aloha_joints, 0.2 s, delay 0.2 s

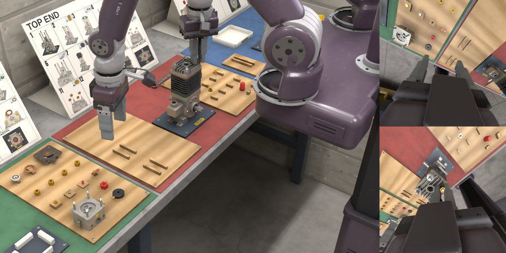R joints -24 28 34 89 0 29 59, 421 -28 1062, 0 0 -100, -57 -82 0, 12. L joints 20 35 26 97 0 22 1, 422 318 1034, 0 0 -100, 34 -94 0, 68. Torso joints 897. Base. Camera -291 1036 1771, 46 -66 -59, -82 -58 2
[0.341, 0.612, 0.457, 1.686, 0.000, 0.382, 0.011, 0.72, -0.419, 0.486, 0.592, 1.551, -0.004, 0.511, 1.033, 0.13, 0.897, 0.000, 0.000, 0.000]

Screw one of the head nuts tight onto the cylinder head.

[0.341, 0.612, 0.457, 1.686, 0.000, 0.382, 0.011, 0.72, -0.416, 0.487, 0.591, 1.552, 0.007, 0.511, 1.965, 0.00, 0.897, 0.000, 0.000, 0.000]
